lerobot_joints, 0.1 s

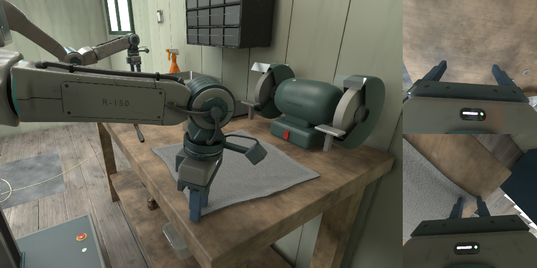R joints 1 64 70 68 -86 32, 416 -722 16, -5 7 -100, -77 -63 -1, 32. L joints 42 22 63 17 -106 -10, 685 463 66, 0 0 -100, 0 -100 0, 110. Torso joints 847. Camera 230 -1034 327, 48 78 -40, 85 -53 -1
{"right_j1.pos": 0.5, "right_j2.pos": 63.7, "right_j3.pos": 69.9, "right_j4.pos": 67.9, "right_j5.pos": -85.6, "right_j6.pos": 32.1, "right_grip.pos": 29, "left_j1.pos": 41.7, "left_j2.pos": 22.2, "left_j3.pos": 62.7, "left_j4.pos": 17.0, "left_j5.pos": -105.8, "left_j6.pos": -10.3, "left_grip.pos": 100, "t1.pos": 846.9}

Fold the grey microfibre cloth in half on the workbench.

{"right_j1.pos": 1.2, "right_j2.pos": 63.0, "right_j3.pos": 69.1, "right_j4.pos": 67.0, "right_j5.pos": -86.3, "right_j6.pos": 31.6, "right_grip.pos": 24, "left_j1.pos": 41.7, "left_j2.pos": 22.1, "left_j3.pos": 62.7, "left_j4.pos": 17.0, "left_j5.pos": -105.8, "left_j6.pos": -10.3, "left_grip.pos": 100, "t1.pos": 846.9}
